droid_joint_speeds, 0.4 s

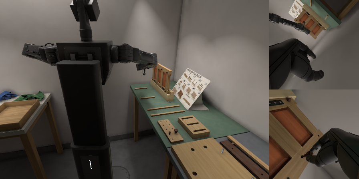R joints 72 41 -97 64 -9 -63 14, 700 -452 276, 25 -97 0, 95 25 -18, 3, tips 14 27 104, 13 47 105, 6 38 53, -9 36 47, -18 35 43. L joints 94 64 -123 71 25 53 -38, 631 338 336, 94 -33 -1, 33 93 18, 22, tips 12 -15 104, 13 -63 105, 6 -36 62, -8 -34 55, -17 -32 50. Torso joints 924. Base. Camera -778 -290 640, 92 2 -39, 3 -100 0

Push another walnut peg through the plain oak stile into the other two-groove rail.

[0.00, 0.00, 0.01, -0.01, 0.00, 0.01, 0.00, 1.00, 0.000, 0.000, 0.000, 0.000, 0.000, 0.000, 0.000, 0.000, 0.000, 0.000, 0.000, 0.000, 0.000, 0.000, 0.000, 0.00, 0.00, 0.00, -0.01, 0.00, 0.00, 0.00, 0.73, 0.000, 0.000, 0.000, 0.000, 0.000, 0.000, 0.000, 0.000, 0.000, 0.000, 0.000, 0.000, 0.000, 0.000, 0.000, 0.000, 0.000, 0.000, 0.000]
